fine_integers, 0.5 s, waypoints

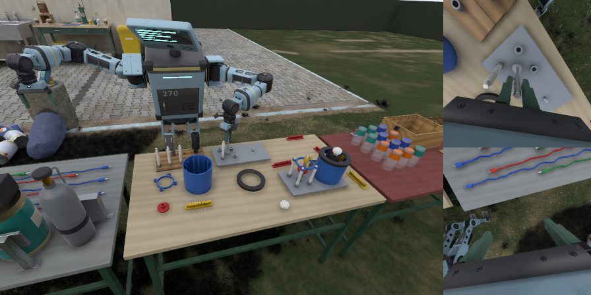R 223 -710 329, 0 0 -100, 0 -100 0, 110. L 423 255 142, 0 0 -100, -61 79 0, 20. Base. Camera 1403 -49 833, -78 21 -59, 23 97 4
22266,-70951,32862,31407,9,26,11000,42324,25481,14216,10176,-29683,-24,2002,0,0,0

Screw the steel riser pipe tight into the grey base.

22251,-70875,32838,31418,-4,-3,11000,42314,25515,14295,24848,-19294,-9,2002,-2,-2,0
